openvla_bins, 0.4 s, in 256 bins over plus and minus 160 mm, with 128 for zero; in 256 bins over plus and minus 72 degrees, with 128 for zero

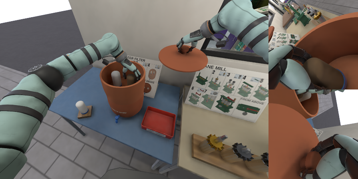R 263 -205 517, 14 32 94, -96 -19 21, 23, tips 14 19 104, 18 55 105, 3 54 105. L -18 -61 554, 1 69 73, -94 -23 23, 57, tips 13 -4 104, 18 -74 105, 3 -74 105. Base. Head 8 38. Camera 654, -2 -69 -72

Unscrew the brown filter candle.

129 128 128 128 128 128 23 128 128 128 128 128 128 128 128 128 129 128 128 128 141 141 105 128 124 128 128 134 128 129 133 128 128 128 128 128 128
